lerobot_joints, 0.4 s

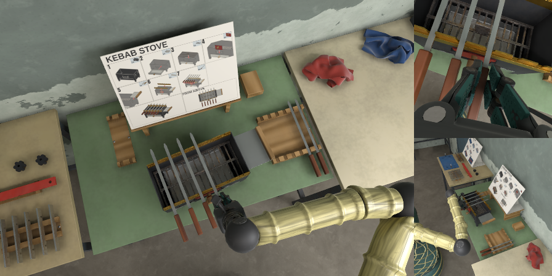R joints 96 58 98 137 73 92 79, 605 -187 190, 47 -2 -88, -4 -100 0, 15. Torso joints 532. Base. Camera 540 -104 1221, 26 -13 -96, -43 -90 0
{"j1.pos": 95.5, "j2.pos": 58.1, "j3.pos": 97.7, "j4.pos": 136.6, "j5.pos": 73.5, "j6.pos": 91.7, "j7.pos": 79.5, "grip.pos": 14, "t1.pos": 532.1, "forward.pos": 0.0, "left.pos": 0.0, "turn_left.pos": 0.0}

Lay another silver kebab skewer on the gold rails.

{"j1.pos": 95.6, "j2.pos": 58.2, "j3.pos": 97.8, "j4.pos": 136.6, "j5.pos": 73.6, "j6.pos": 91.7, "j7.pos": 79.4, "grip.pos": 27, "t1.pos": 532.1, "forward.pos": 0.0, "left.pos": 0.0, "turn_left.pos": 0.0}
